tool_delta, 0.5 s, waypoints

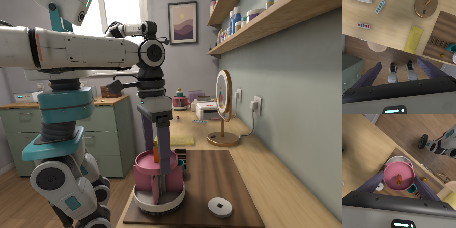R -50 226 419, 0 100 1, -41 -1 91, 108. L -95 70 928, 0 100 0, 33 0 -95, 128. Base. Camera 361, -1 25 97, 100 5 0

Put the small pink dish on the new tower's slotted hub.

R500500507500500500514 L500500500 B500500500
